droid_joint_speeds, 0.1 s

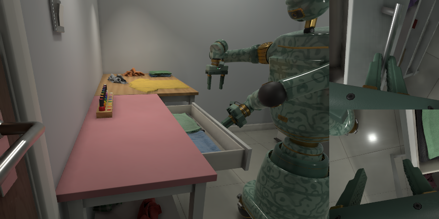R joints 85 64 -63 134 136 -128 24, 396 -260 896, 0 0 -100, 100 0 0, 60. L joints 83 -11 -120 101 65 -129 81, 431 -82 732, 81 0 -59, -59 0 -81, 10. Torso joints 206. Base. Camera 914 760 1132, -21 -92 -32, -98 22 2

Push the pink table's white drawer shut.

[0.00, 0.00, 0.00, 0.00, 0.00, 0.00, 0.00, 0.45, 0.11, 0.06, 0.01, -0.13, -0.17, 0.36, -0.28, 0.94, 0.000, 0.000, 0.000, 0.00]
